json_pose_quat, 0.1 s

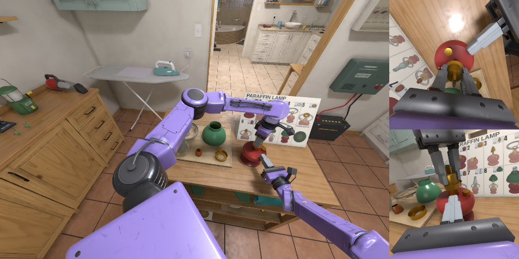R 581 187 109, 40 91 -7, 91 -40 0, 0. L 605 247 150, 0 0 -100, -98 -20 0, 33. Base. Head 57 46. Camera 93 66 688, 38 58 -72, 83 -55 0
{"right": {"position": [0.581, 0.187, 0.109], "rotation": [0.371, -0.614, -0.399, -0.571], "gripper": 0.000}, "left": {"position": [0.605, 0.247, 0.150], "rotation": [0.001, -0.775, 0.632, 0.000], "gripper": 0.033}, "base": [0.000, 0.000, 0.000], "head": [0.988, 0.801]}

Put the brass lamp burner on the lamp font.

{"right": {"position": [0.581, 0.188, 0.105], "rotation": [0.370, -0.618, -0.401, -0.566]}, "left": {"position": [0.605, 0.248, 0.146], "rotation": [0.000, -0.775, 0.632, 0.000], "gripper": 0.000}}
